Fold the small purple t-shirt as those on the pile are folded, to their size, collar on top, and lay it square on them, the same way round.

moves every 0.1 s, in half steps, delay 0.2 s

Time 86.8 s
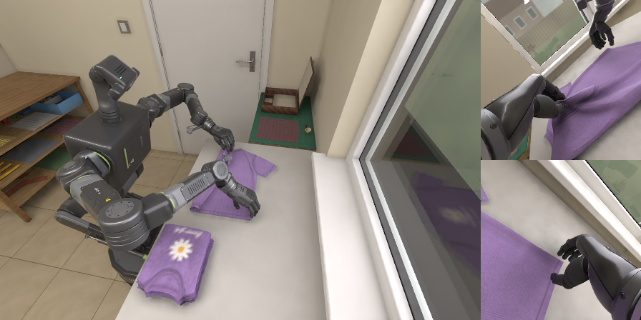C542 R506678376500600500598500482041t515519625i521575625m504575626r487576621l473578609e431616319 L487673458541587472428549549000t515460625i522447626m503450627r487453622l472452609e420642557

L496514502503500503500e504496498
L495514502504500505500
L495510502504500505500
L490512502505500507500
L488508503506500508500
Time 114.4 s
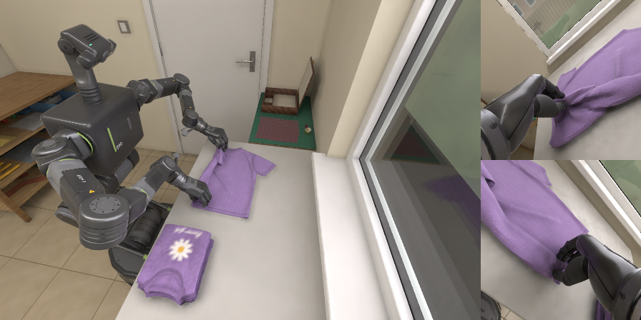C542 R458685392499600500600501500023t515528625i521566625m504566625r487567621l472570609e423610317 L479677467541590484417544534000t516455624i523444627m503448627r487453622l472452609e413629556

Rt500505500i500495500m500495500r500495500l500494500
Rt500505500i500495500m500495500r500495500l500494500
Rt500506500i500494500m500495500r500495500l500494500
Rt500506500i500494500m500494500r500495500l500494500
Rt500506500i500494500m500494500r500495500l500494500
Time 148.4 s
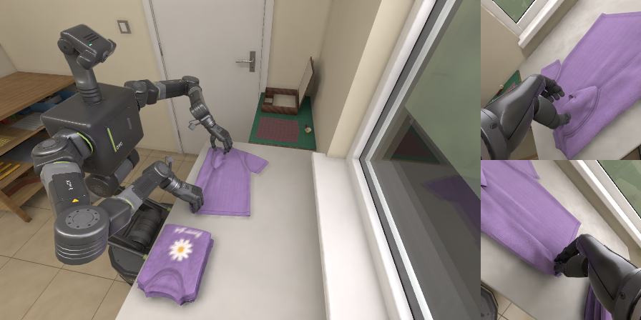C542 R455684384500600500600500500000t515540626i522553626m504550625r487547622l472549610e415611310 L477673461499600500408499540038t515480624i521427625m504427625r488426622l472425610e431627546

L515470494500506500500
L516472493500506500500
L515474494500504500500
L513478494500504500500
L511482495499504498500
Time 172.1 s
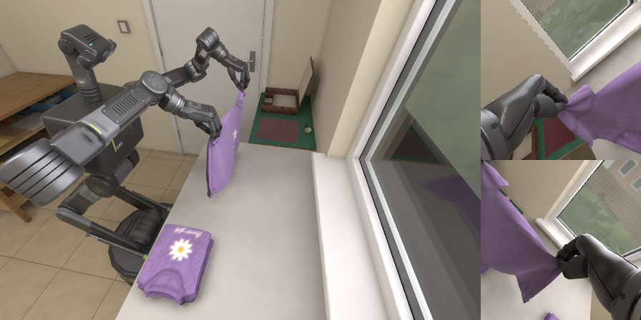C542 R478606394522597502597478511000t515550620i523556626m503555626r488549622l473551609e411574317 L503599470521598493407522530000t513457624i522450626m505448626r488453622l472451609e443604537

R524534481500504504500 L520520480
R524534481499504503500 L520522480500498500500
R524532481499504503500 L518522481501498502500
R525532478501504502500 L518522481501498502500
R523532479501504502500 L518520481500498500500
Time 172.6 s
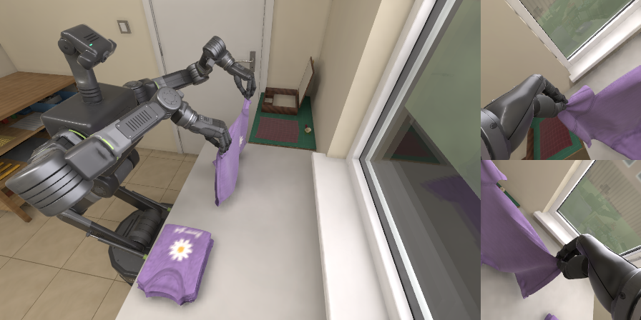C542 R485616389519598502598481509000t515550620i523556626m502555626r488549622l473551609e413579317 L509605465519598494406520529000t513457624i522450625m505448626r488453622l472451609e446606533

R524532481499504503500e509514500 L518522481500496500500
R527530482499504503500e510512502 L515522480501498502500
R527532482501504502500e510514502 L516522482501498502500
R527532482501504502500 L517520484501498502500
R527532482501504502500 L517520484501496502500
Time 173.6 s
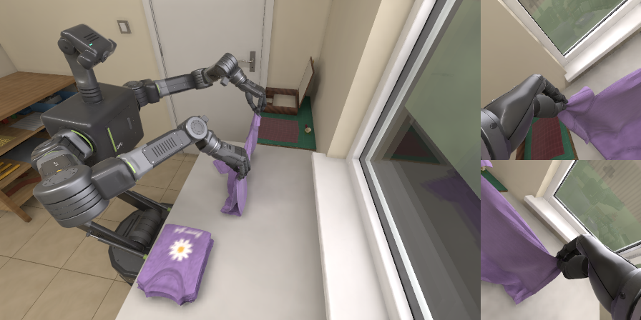C542 R501634379515599501599485501000t515550620i523556626m503555626r488549622l473551609e419588317 L520618456516599496405517525000t513457624i522450625m505448626r488453622l472451609e452609524

R528532485 L520522487500496500500
R527532488500504500500 L520524487
R527532488 L520524487500498500500
R527532488499504498500 L519524489500496500500
R529532487 L519522489
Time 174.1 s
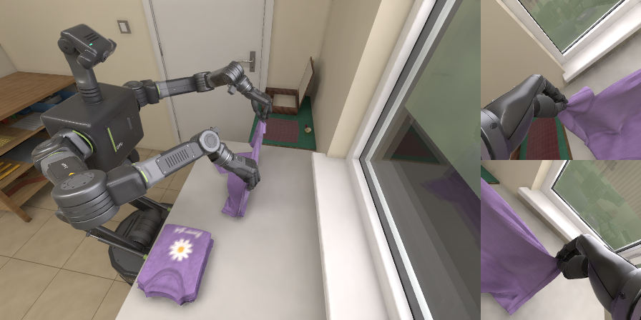C542 R509644376514599500599486498000t515550620i523556626m503555626r488549622l473551609e422593320 L526625452515599496404516522000t513457624i522450625m505448626r488453622l472451609e455612520

R530532489500504500500 L521524488500496500500
R528532490 L521524488
R528532490499502498500 L521524488500496500500
R528532490499504498500 L522524490
R526528491 L519522489500498500500
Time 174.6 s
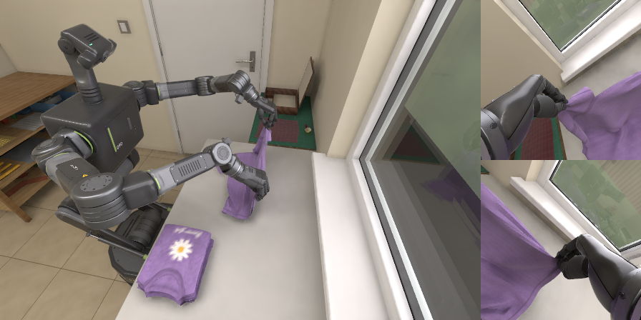C542 R517652373514599500599486496000t515550620i523556626m503555626r488549622l473551609e426597322 L532632449514599497403515520000t513457624i522450625m505448626r488453622l472451609e456614516

R524524494 L516518493502496499500
R517516495 L511512495
R509512496502502499500 L507508497
R504504498
hold
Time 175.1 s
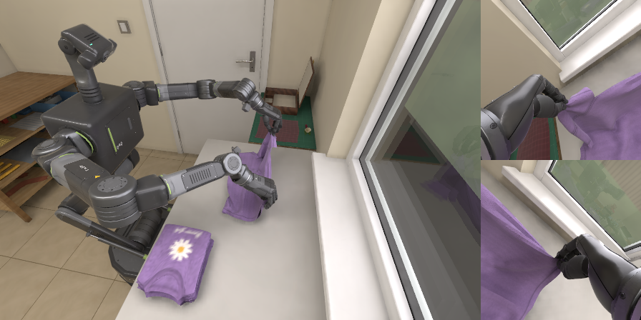C542 R524660371514599499599486494000t515550620i523556626m503555626r488549622l473551609e429603326 L537638447514599498403514517000t513457624i522450626m505448626r488453622l472451609e458616511

L497498499
hold
hold
hold
R498498501 L498496501
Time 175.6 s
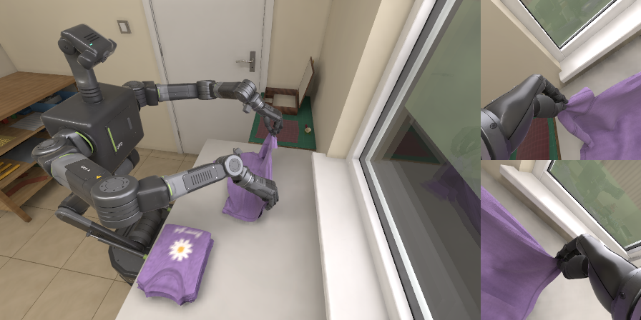C542 R525661371514599500599486493000t515550620i523556626m503555626r488549622l473551609e430603326 L538639447515599498403515517000t513457624i522450626m505448626r488453622l472451609e458617511

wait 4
R500500500 L501500502
R503502501499500498500 L503504501
R504506500498502496500 L507510501499502498500
R506510499 L511514500498504496500
R510512498498502496500 L515516500498504496500
R513512499 L517518499498504496500
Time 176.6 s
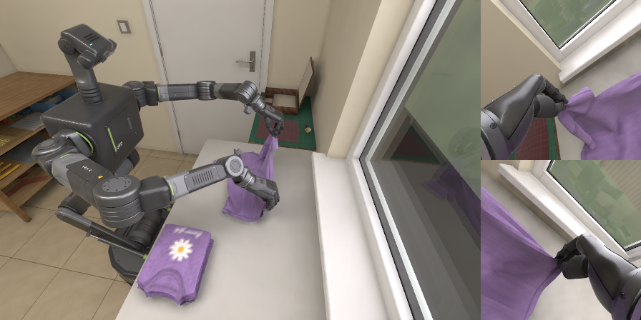C542 R526662371516599499598484493000t515550620i523556626m503555626r488549622l473551609e430604327 L539640447515599497403515518000t513457624i522450626m505448626r488453622l472451609e458617511

R513514499500500496500 L517518499498504496500
R513514499499500494500 L517518499498504496500e502504495
R514514498498502495500 L517518499498504496500
R514512498498502496500 L517518499500504496500
R513514499500502496500 L517520499499504494500
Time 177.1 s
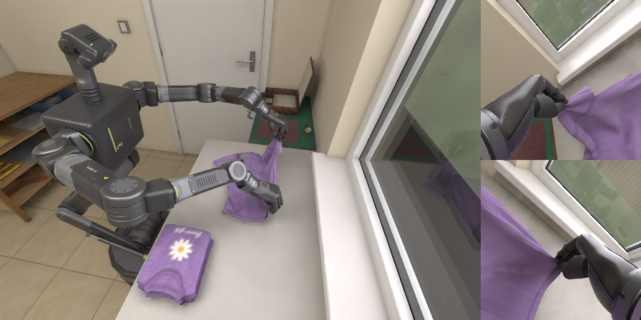C542 R530667371519598498598480492000t515550620i523556626m503555626r488549622l473551609e432607330 L545647447518598495404519522000t513457624i522450625m505448626r488453622l472451609e458620510

R513514499500502496500 L517520499498504495500
R513514499500502496500 L517520499498504495500
R514512496500502496500 L519518498498504495500
R514514496500500496500 L519518498500504496500
R514514498500500496500 L517516499500506496500
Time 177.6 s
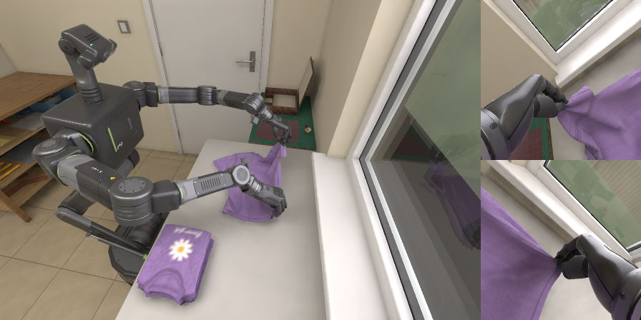C542 R535671370523597497597477490000t515550620i523556626m503555626r488549622l473551609e434611333 L551652447522597493406523525000t513457624i522450625m505448626r488453622l472451609e458623508

R513512499498502496500 L515516500498506495500
R510510498498502496500 L513514501498504495500
R506508499 L509510500
R504504498 L505506498498502496500
R502500499
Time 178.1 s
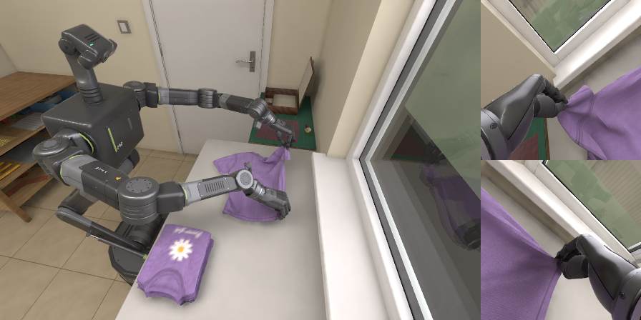C542 R538675370525597497596475490000t515550620i523556626m503555626r488549622l473551609e435614335 L555657447525596492408527529000t513457624i522450625m505448626r488453622l472451609e459626506

hold
hold
R497496499
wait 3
R493490503 L497494503501502502500
R487484506500502500500 L494490507
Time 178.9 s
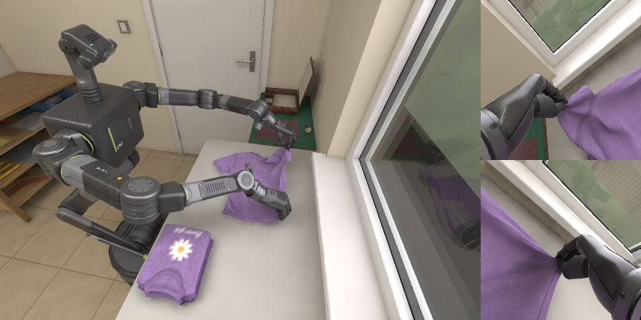C542 R539675370525597497596475490000t515550620i523556626m503555626r488549622l473551609e436614336 L556658446526596491408528529000t513457624i522450625m505448626r488453622l472451609e459626506

R481474511501502502500 L491484510501504502500
R474468516502502505500 L488482512501506502500
R469462520501504506500 L488478516501506502500
R468456523501504506500 L486476517502508504500
R467454523501504508500 L486476517503508503500
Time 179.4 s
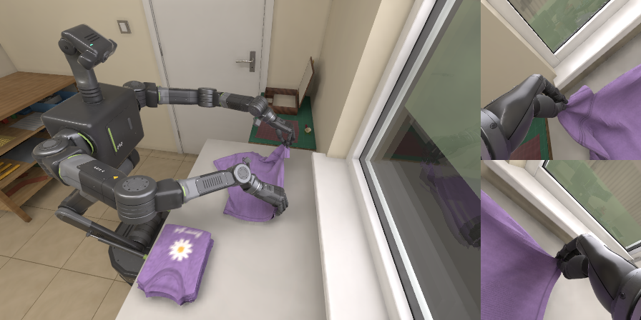C542 R534669373523597497597477488000t515550620i523556626m503555626r488549622l473551609e435610334 L554654449524597491409526533000t513457624i522450625m505448626r488453622l472451609e458625509

R467456523 L487476519503508503500
R465456524501502506500e498466501 L487474519502508504500
R465456524501504508500 L486474517502508504500
R465454524501504506500 L486474517502508504500
R467456525502504505500 L486476517502508504500
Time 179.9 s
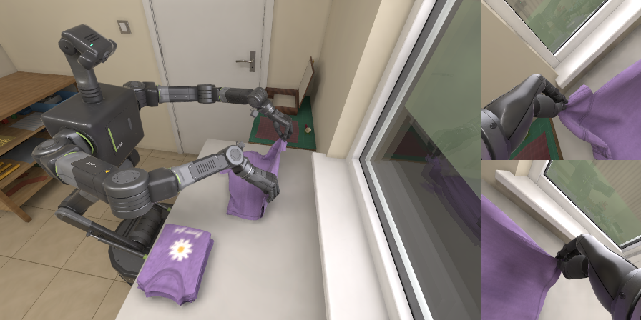C542 R525657380517599497597483485000t515550620i523556626m503555626r488549622l473551609e433601333 L551648454520598491411522540000t513457624i522450626m505448626r488453622l472451609e457622513

R468456523 L487476519502506504500
R467456525500502504500 L487474519501506502500
R466456526500504504500 L484474518501506502500
R466456526502504504500 L484474518503506503500
R467456525502504504500 L484476518503506503500e498484510
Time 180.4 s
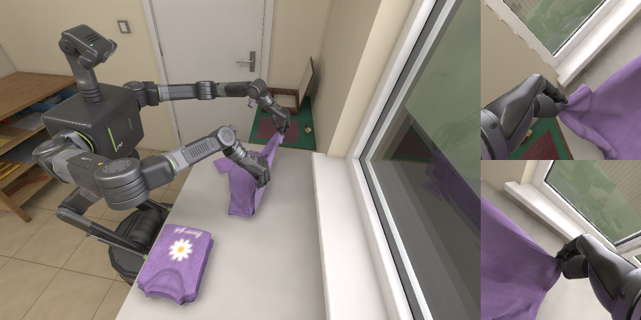C542 R516646387513599498597487481000t515550620i523556626m503555626r488549622l473551609e432594333 L547642459517598491413519546000t513457624i522450626m505448626r488453622l472451609e455619517

R467454525502504504500 L485474515501508502500e497482512
R466456526 L484476518501506502500
R467458525499504503500 L484474518502506504500
R466456528 L484472518502506504500
R466456528501504502500 L484474518503506501500
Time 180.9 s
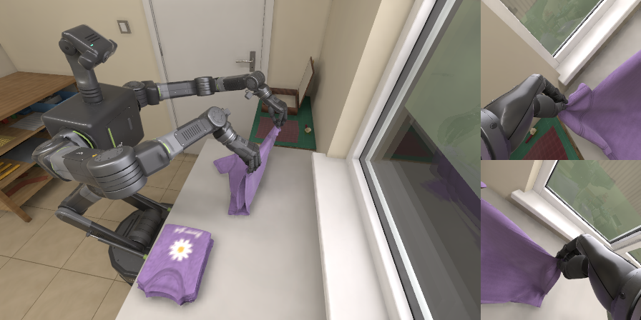C542 R508635394510599498597490478000t515550620i523556626m503555626r488549622l473551609e431587335 L544636464514599492415516551000t513456624i522450626m505448626r488453622l472451609e454615521

R467456525 L484476518503504501500
R467456525501504502500 L485474515501504502500
R468458527 L485474515501506502500
R469458529501504502500 L484474518501506502500
R468456527 L484474518502504504500
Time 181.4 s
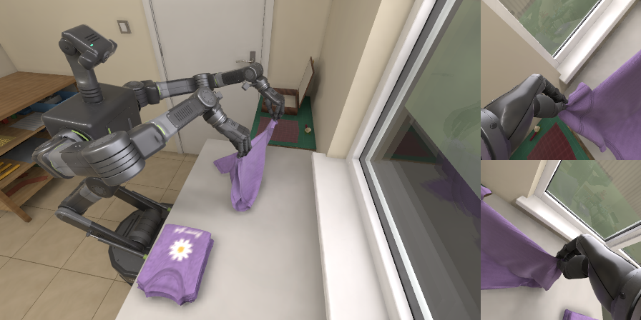C542 R499624401509600498596491475000t515550620i523557626m503555626r488549622l473551609e431579339 L540630469512599492418514555000t513456624i522450626m505448626r488453622l472451609e452613524

R468458527501504502500 L484474518503504503500
R466456528 L483474516503504501500
R466458528499504503500 L483474516503504501500
R467456530 L482474519501504502500
R471458528500504500500 L484474518501504502500
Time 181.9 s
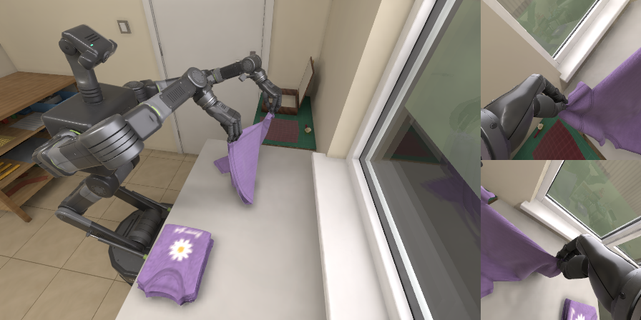C542 R491613409507600498596492472000t515550620i523557626m503555626r488549622l473551609e430572345 L536624474509599494420511558000t513456624i522450626m505448626r488453622l472451609e451610527

R472462526 L485478515501504502500
R475466522500502500500 L486480513501504502500
R481474517 L489484509
R487482510500502500500 L492488506502502499500
R491490504
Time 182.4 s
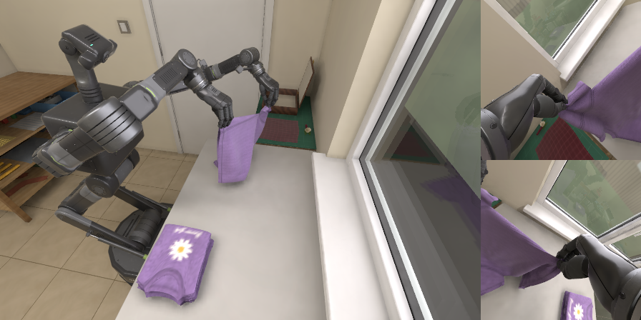C542 R485604416507600497595492470000t515550620i523557626m503555626r488549622l473551609e428567351 L533619478508599494421510561000t513456624i522450626m505448626r488453622l472451609e450608529

hold
hold
hold
L497496499
R497496499
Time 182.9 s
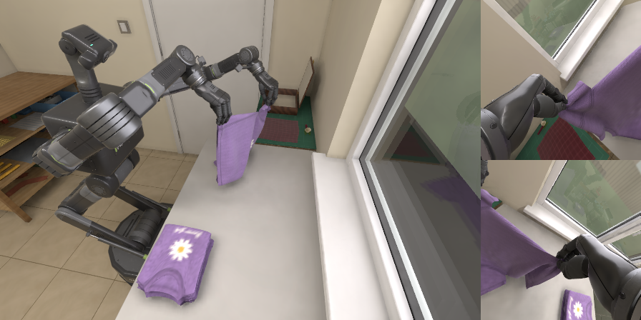C542 R484603417507600498595493469000t515550620i523557626m503555626r488549622l473551609e428566352 L532619479508600494422510561000t513456624i522450626m505448626r488453622l472451609e449608529

hold
R497498499
R502504495 L502502495
R506508489 L506508489
R512514484 L512516484499500498500
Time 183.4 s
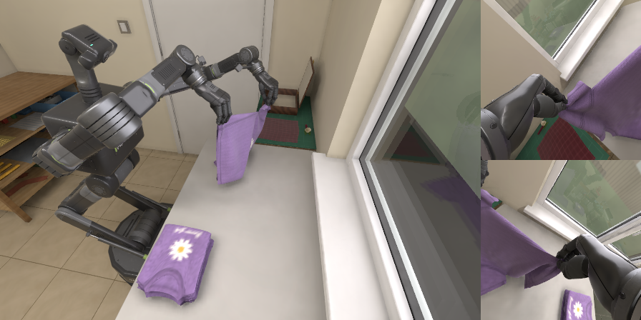C542 R484603417507600497595492469000t515550620i523557626m503555626r488549622l473551609e428566352 L533619479508600494422510561000t513456624i522450626m505448626r488453622l472451609e449608529

R515520480502498499500 L515522480
R521526478 L518528477497500499500
R523530472500498500500 L521530473497500497500
R525532472 L522530475
R523532472500498500500 L520528476
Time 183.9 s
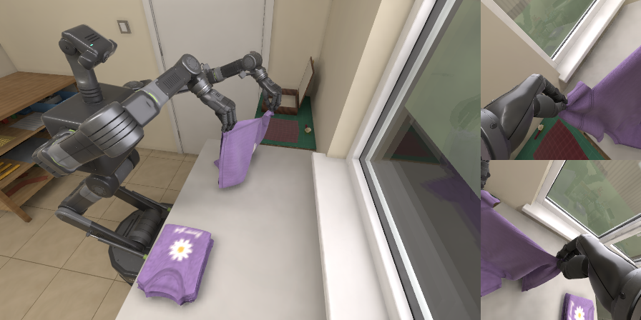C542 R490610412507600498595493470000t515550620i523557626m503555626r488549622l473551609e430571348 L538626473509599492422512561000t513456624i522450626m505448626r488453622l472451609e452611525

R523532472502498499500 L518524477498500496500
R522530471502498499500 L516524476
R522530471500498500500 L514524476
R522532471500498500500 L512520477498498496500
R520532471499498498500 L512518477e505504487
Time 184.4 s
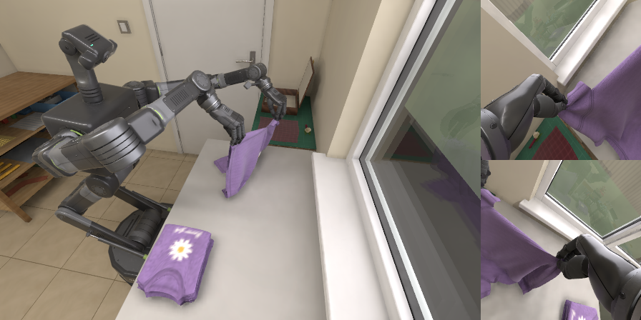C542 R497619405507600499596493472000t515550620i523557626m503555626r488549622l473551609e431577342 L543634467511599491422514561000t513456624i522450626m505448626r488453622l472451609e455615520

R519532470499498498500 L510520478498498496500
R519532470499498498500 L510516478498496496500
R519532468501498497500 L508518479499494498500
R519532468501498497500 L508516479499494498500
R519532470499498498500 L508514479498494496500
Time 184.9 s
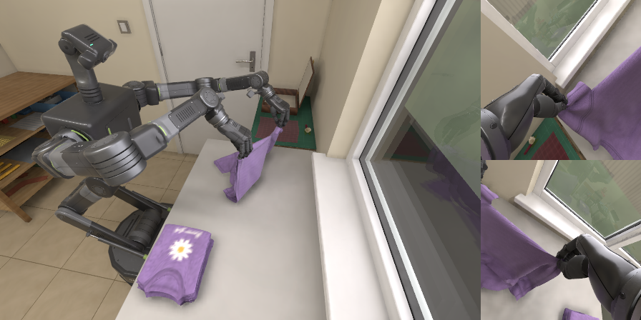C542 R503628397508600498596492474000t515550620i523557626m503555626r488549622l473551609e431583337 L547639462513599490420516558000t513456624i522450626m505448626r488453622l472451609e456617516

R519532470499498498500 L506514480498494496500
R520530471500496496500 L505514482498494496500
R520532471 L505512482499494498500
R520532471499498498500 L505510482499494498500
R521534473499498498500 L505510482499494498500
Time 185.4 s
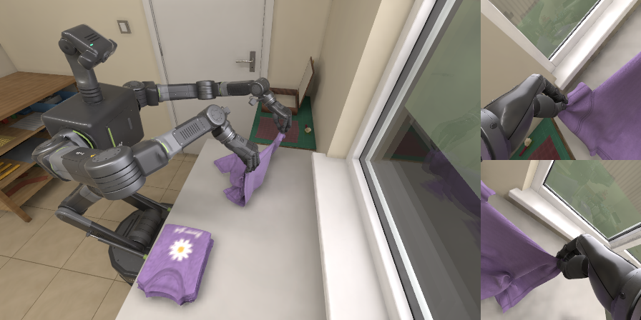C542 R509636390510600498597490477000t515550620i523557626m503555626r488549622l473551609e431588334 L549644458516598490418519553000t513456624i522450626m505448626r488453622l472451609e457619514

R523532472500496496500 L504512483498494496500
R523532472500496496500 L504510485498494496500
R523534472498496496500 L504508485499494498500
R524534474498498496500 L504508485499492498500
R524534474500496496500 L502508486498492496500
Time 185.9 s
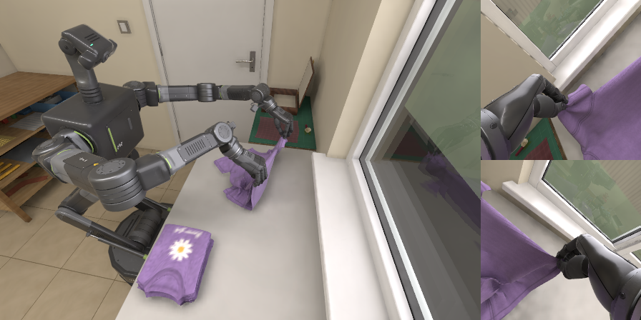C542 R516647382512599498597488480000t515550620i523557626m503555626r488549622l473551609e431595331 L552647453518598490415521548000t513456624i522450626m505448626r488453622l472451609e458620511

R524532474500496496500 L502508486498492496500
R524532476500496496500 L502506486499492498500
R525534478500496496500 L502506486499492498500
R525534478499496494500 L501506488499492498500
R524534481 L501508487499492498500
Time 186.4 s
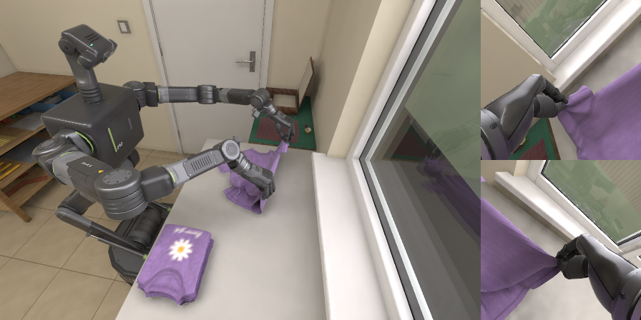C542 R524656376515599498598485484000t515550620i523556626m503555626r488549622l473551609e432601330 L553650449521597490412523541000t513456624i522450626m505448626r488453622l472451609e458622509

R525532482499498494500 L501508487499492498500
R528532485499496494500 L501508488499492498500
R528532485499496494500 L500508491499490498500
R529534487499496494500 L500508491499490498500
R529534487499498492500 L500508491501490497500
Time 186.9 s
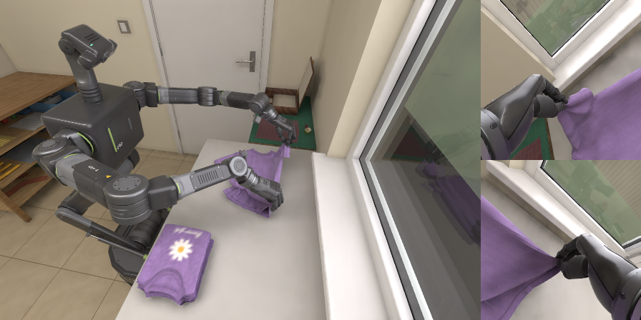C542 R531665372519598498597481487000t515550620i523556626m503555626r488549622l473551609e433607331 L554652447523597491410524535000t513456624i522450626m505448626r488453622l472451609e459623507

R526528491499498492500 L500506491501492497500
R522524490499498494500 L499504492499492498500
R516518493500498496500 L498502496499494498500
R510512498500498496500 L499502498499496498500
R504504498 L499500498500498500500
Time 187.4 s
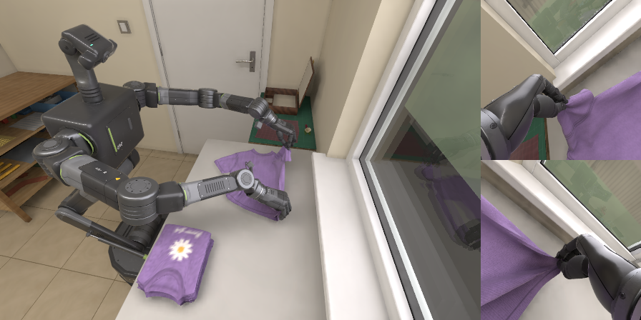C542 R539674369524597498596475490000t515550620i523556626m503555626r488549622l473551609e435614335 L555655444525597492407526527000t513456624i522450626m505448626r488453622l472451609e459625504

hold
hold
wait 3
L492496501500498500500
R496496500499500503500 L487496501501498502500
R491496500500502504500 L480498504502498505500e501492506
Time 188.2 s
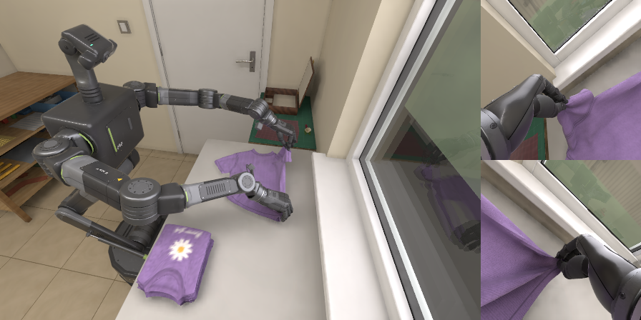C542 R540675369526597498596474490000t515550620i523556626m503555626r488549622l473551609e436615336 L555656444525597493407526526000t513456624i522450626m505448626r488453622l472451609e459625504

R489496500501502506500 L476498504503498507500
R487496501501502506500 L472498506502498510500
R487496501501500506500 L467502504503498512500
R486498502501500508500 L467502504504496514500
R485496500500502509500 L467502506504496514500
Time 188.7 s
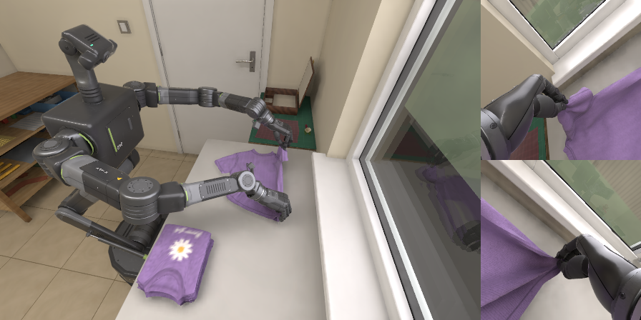C542 R538675369521598498597479489000t515550620i523556626m503555626r488549622l473551609e436614336 L550656445519598495405519525000t513456624i522450626m505448626r488453622l472451609e459624507

R487496499500502509500e503488507 L467502506504498514500
R487498501501502508500 L467504506504498514500
R487498501501502508500 L469506505504498514500
R487500501501502508500 L469508505504498514500
R489500500501502508500 L469510505505498515500
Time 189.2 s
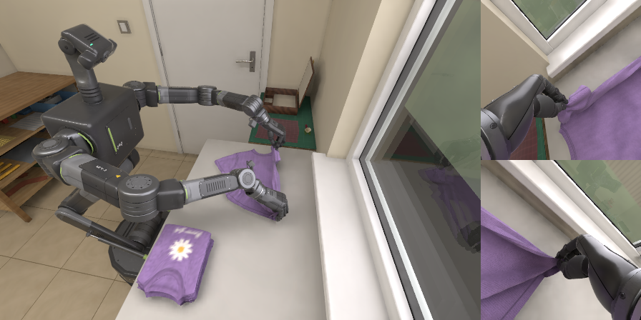C542 R534675369513599498598487487000t515550620i523556626m503555626r488549622l473551609e436612336 L541657447507600498403507523000t513456624i522450626m505448627r488453622l472451609e458623509

R487500501501500508500 L469510505505496515500
R487500501501500508500 L469512505503496516500
R489502500501500508500 L471514504502498514500
R490502502502500510500 L474516505505498515500
R488502503502500510500 L476518504505496515500
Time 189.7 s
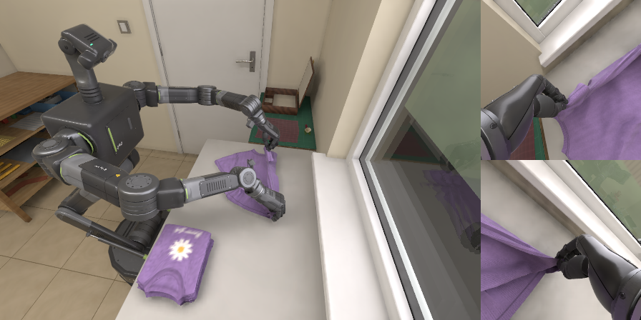C542 R531676370505600499599494486000t515550620i523556626m503555626r488549622l473551609e436611336 L533661448493600501402493520000t513456624i522450626m505448627r488453622l472451609e458623509

R490502502502500510500 L477520502502496514500
R489504500500500511500 L477522503502498514500
R490504502500500509500 L477522503505498515500
R492504501501500508500 L479524503505498515500
R491504500501500508500 L481526502504498514500
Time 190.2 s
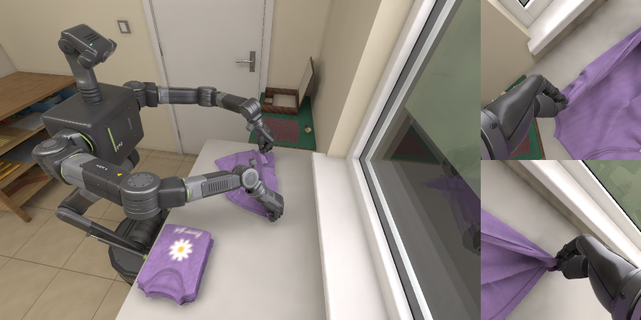C542 R529677370496600500599504486000t515550620i523557626m502555626r488549622l473551609e437612338 L526667449479598503404479518000t513456624i522450626m505448627r488453622l472451609e458625508

R491506500501500508500 L484526503502498514500e502504490
R492506501501502508500 L486528504502500514500e502502490
R494508501501500508500 L488528503503500512500
R494508501501500506500 L489526500502500510500
R493506499500500504500 L491522500501500508500
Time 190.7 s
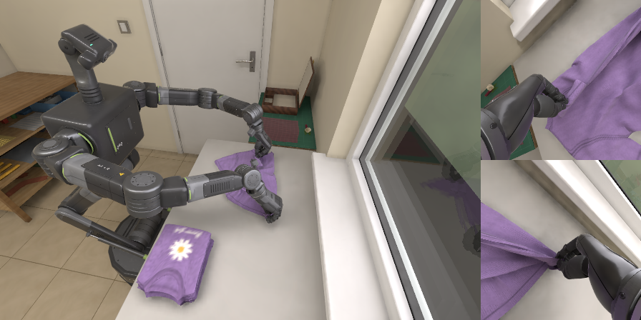C542 R527679371488599502598512486000t515550620i523557626m502555626r488549622l473551609e438613340 L522675450466594506407466516000t513455624i522450626m505448627r488453622l472451609e458626506

R494504501500500504500 L494516501501500506500
R496502500 L496512500502500504500
hold
R497498499
L498498501500500500500
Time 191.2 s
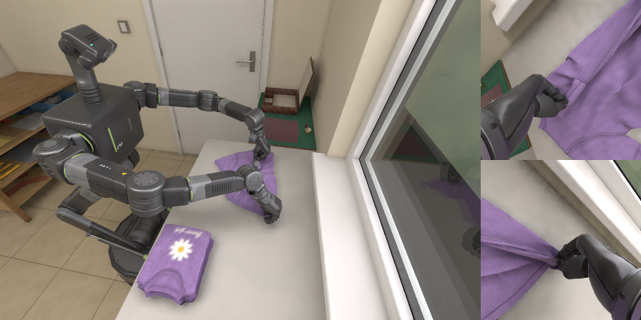C542 R526681371484599502598516486000t515551620i523557626m502555626r488549622l473551609e438614341 L520680450460592507410460516000t513455624i522450626m505447627r488453622l472451609e459628504

hold
L498496501
R498496501 L500490500499500498500
R500494500501500497500 L502482499499500494500
R502490499499500494500 L506472499500500489500
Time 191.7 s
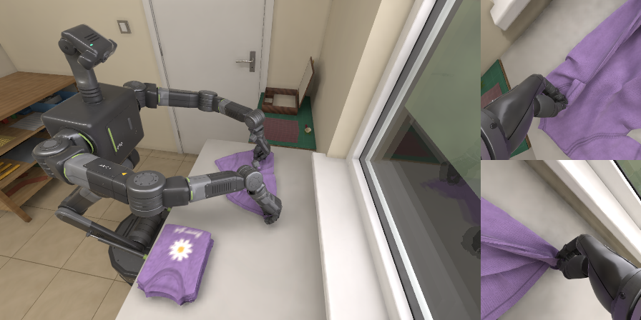C542 R526681371484599502598516486000t515551620i523557626m502555626r488549622l473551609e438614341 L520680450460592507410460516000t513455624i522450626m505447627r488453622l472451609e459628504

R501486497499500492500 L511464500499500487500
R501486497500500489500 L516460497496500486500
R505488498500500489500 L520458496497500484500
R506488499500500489500 L522460495496500482500
R508486499499500487500 L526460495496500480500
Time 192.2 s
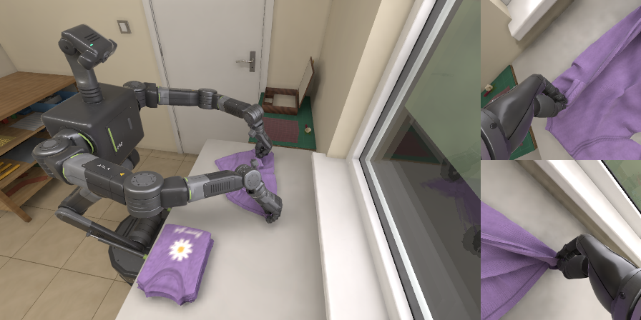C542 R527679370490600501599510486000t515551620i523557626m502555626r488549622l473551609e437613339 L523673450469595505407468516000t513455624i522450626m505447627r488453622l472451609e459626506

R507488497498500486500 L531462495496500480500
R509488496498500486500 L532464493497502479500
R510490498498500486500 L536468493497502477500
R513490499498500486500 L538474492495502478500
R513494499498500486500 L538484492495502478500
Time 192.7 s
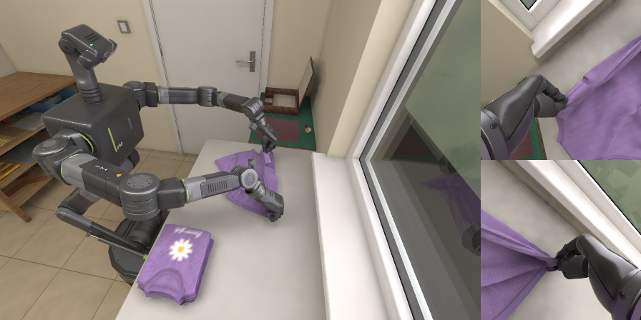C542 R531676370503600500599497486000t515550620i523557626m502555626r488549622l473551609e436611336 L533663448488599502402488518000t513455624i522450626m505447627r488453622l472451609e459623506

R512496497498500486500 L538492492496502476500
R514498496498500486500 L540498491495502474500e500506496
R515498495498500486500 L540502491495502474500
R515500495497498484500 L541506493495504474500
R514504496497498484500 L541510493493504475500
